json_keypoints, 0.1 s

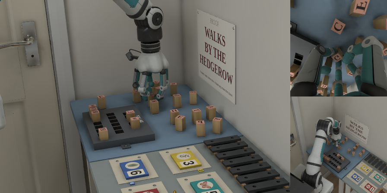R 641 209 36, 0 0 -100, 85 -52 0, 16, tips 0 -23 147, 26 -9 108, 7 10 147, -7 10 147, -26 -8 108. Camera 107 -1126 559, 33 88 -34, 93 -37 -6
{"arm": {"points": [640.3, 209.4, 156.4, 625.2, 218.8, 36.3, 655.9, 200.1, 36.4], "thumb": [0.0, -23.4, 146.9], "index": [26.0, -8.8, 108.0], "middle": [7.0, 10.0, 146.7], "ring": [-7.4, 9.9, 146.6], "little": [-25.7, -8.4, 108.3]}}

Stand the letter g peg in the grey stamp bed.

{"arm": {"points": [633.8, 205.7, 179.0, 624.8, 211.0, 59.0, 643.1, 200.3, 59.0], "thumb": [0.0, -13.4, 142.2], "index": [26.1, -8.9, 108.0], "middle": [4.2, 3.3, 142.8], "ring": [-4.4, 2.5, 142.4], "little": [-26.2, -8.4, 108.8]}}
